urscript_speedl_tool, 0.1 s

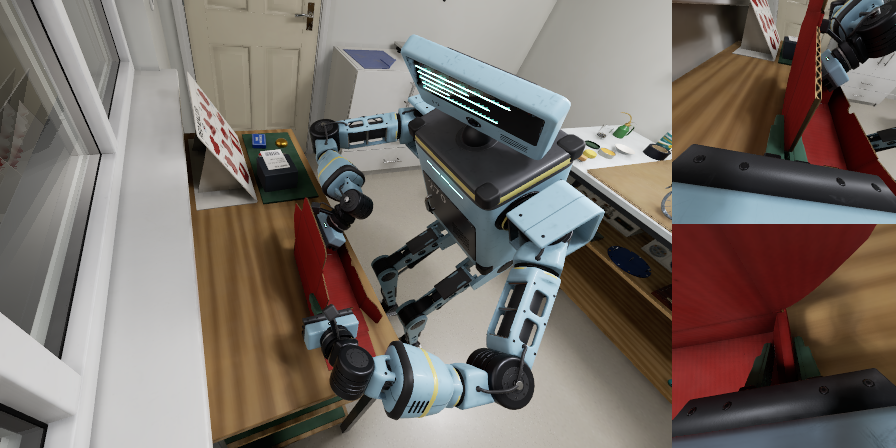R 26 712 581, -57 80 -20, -34 -1 94, 29. L 55 650 384, -33 33 89, 94 5 33, 3. Base. Camera 734, 11 71 70, 99 -16 0

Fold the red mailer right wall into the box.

speedl(in_tool([0.013, 0.021, -0.015, 0.01, -0.02, -0.03]), a=5) # right
rq_move(199) # right
speedl(in_tool([0.000, 0.000, 0.000, 0.00, 0.00, 0.00]), a=5) # left
rq_move(248) # left
set_base([0.000, 0.000, 0.00])
